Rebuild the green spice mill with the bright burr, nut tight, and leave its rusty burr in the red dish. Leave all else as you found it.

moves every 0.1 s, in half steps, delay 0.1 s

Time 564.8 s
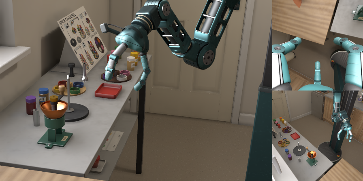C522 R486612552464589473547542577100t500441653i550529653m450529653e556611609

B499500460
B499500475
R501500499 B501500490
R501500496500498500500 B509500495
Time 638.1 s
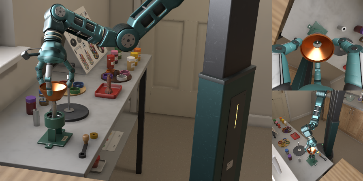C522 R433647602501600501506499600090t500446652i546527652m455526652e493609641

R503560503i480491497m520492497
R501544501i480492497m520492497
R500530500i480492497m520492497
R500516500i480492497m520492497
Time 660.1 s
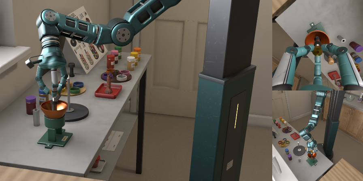C522 R432649602500600500469501595022t500481651i517510651m482510651e488603640

R500512500
R500510500
R501510501500508500500
R501506501501542499500
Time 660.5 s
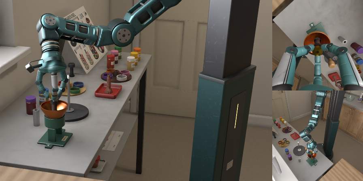C522 R432652602501600500475500597022t500481651i516510651m482510651e489604640

R500502500503580500500
R500500500501598501500
R500502500499602501500
R500502500500600500500
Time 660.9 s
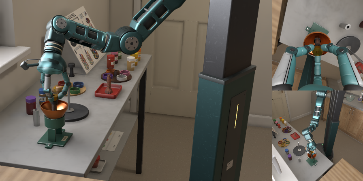C522 R432652602501600500538500593022t500481651i516510651m482510651e498613641

R501502499500592500500
R500502497500558500500
R500502497500520500500
Rm522486486
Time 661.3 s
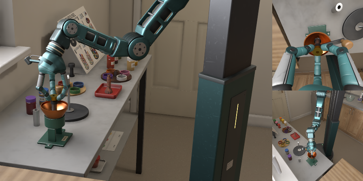C522 R433652602500600499574500567022t500481651i517510651m482510651e502616639

hold
Rt500513494i483491491m517489490
R500504497t500504498i494497497m506496497
Rt500499500i501500500m499500500
Rt500499500
Rt500498500i501501500m499501500
R500504500t500497500i501501500m499501500
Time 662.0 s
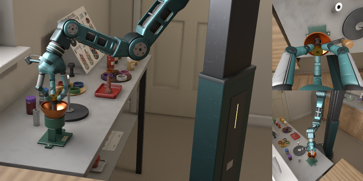C522 R432653602500600500574500567026t500480651i519511651m480511651e502616639

R501500501t500494500i505503500m495503500
R501486501t500487501i512507500m488507500
R503472503t500483502i516509501m485509501
R507460507500498500500t500480501i517510501m483510501
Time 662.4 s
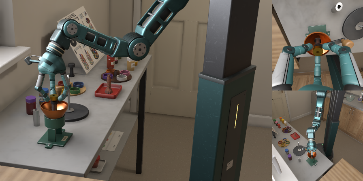C522 R433650602501600500574500567051t500467652i529517652m470517652e502616639

R512456511t500481501i516510501m484509501
R523462522t500481500i516509500m484509500
R534474531501498499500t500482500i516509500m484509500
R535498533t500482500i516510500m484509500
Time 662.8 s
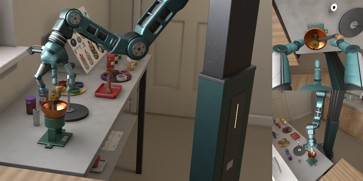C522 R436642605500600500573500568091t500445653i546527653m454527653e503617641

R532518530500498500500t500482500i517510500m484509500
R522532521t500483500i516509500m484509500
R512538511t500487500i514508499m486508499
R506538505501498499500t500490499
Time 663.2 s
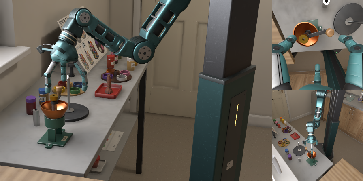C522 R442647611500600500572500569138t500422653i567539653m433539653e509622645

R503532506t500495500
R506518522t500498500m499501500
R510504539
R511500541
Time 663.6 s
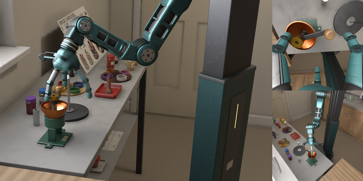C522 R444652615500600500572500570148t500412651i573542652m427542652e512624648

R514502532500500500500
R522500521t500507502
R531500510t500508502
R535500495t500508503
